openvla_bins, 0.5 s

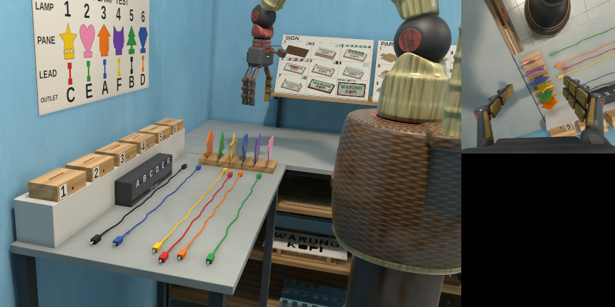R 94 -181 1509, -5 96 27, -56 19 -80, 112. Base. Camera 471, 6 -96 -27

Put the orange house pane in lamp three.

95 134 142 123 196 148 86 128 128 128
